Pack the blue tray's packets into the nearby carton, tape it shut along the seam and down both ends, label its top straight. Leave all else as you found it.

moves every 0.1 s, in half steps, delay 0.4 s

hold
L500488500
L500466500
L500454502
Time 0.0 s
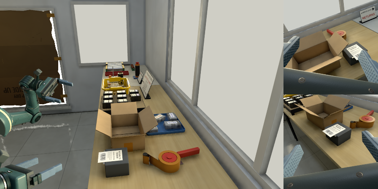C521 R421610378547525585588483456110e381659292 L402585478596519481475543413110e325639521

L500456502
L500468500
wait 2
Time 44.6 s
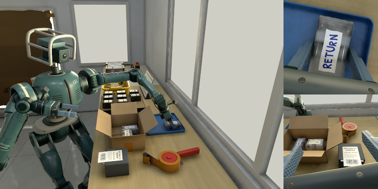C521 R422600454595525521525483405110e331649427 L548667534542591505513500401062e485595590

L500500500500500500497
hold
L498496500500500500497
L494474498
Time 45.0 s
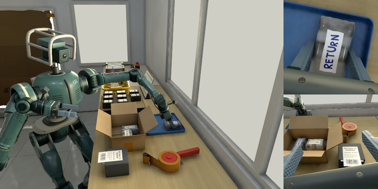C521 R422600454595525521525483405110e331649427 L548667534542591505513500401056e485595590

L490444499500500500497
L488416499
L488396499
L490388499500498500500
L492388498e492458502
L492388498
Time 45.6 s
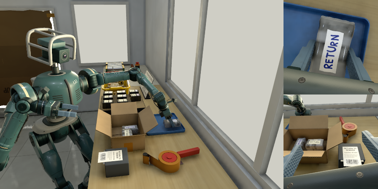C521 R422600454595525521525483405110e331649427 L547659534542591505512500401056e484591593

L490390497
L480392493
L463398490500498500500
L441412487
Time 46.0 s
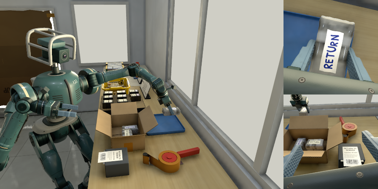C521 R422600454595525521525483405110e331649427 L545635534542591505513500401056e482582595

L423428482
L409450479e486470507
L399470475e488474505
L393488476500498500500e490478503
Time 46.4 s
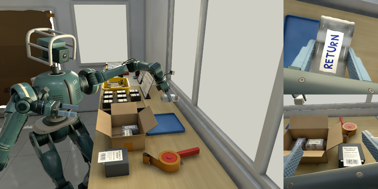C521 R422600454595525521525483405110e331649427 L538612532542591505513500401056e480575594

L392498474
L390502474
L388504474
L390510474498500502500
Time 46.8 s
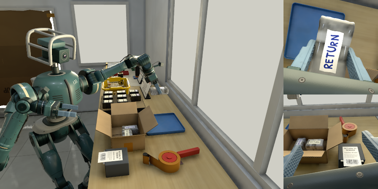C521 R422600454595525521525483405110e331649427 L518602528543590505513500401056e477570596

L392520474
L403542477
L419568480e502492464
L449592489
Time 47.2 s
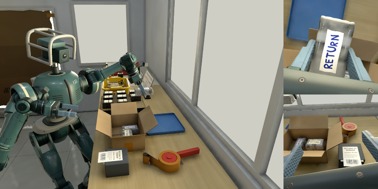C521 R422600454595525521525483405110e331649427 L494603523543590506514500401056e477566592

L482606497
L506612502
L518610505
L520604505e518546497
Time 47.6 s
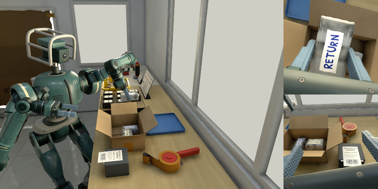C521 R422600454595525521525483405110e331649427 L475613518543590506514500401056e477565585

L518598505e514538493
L512578503
L506560502
L502548500
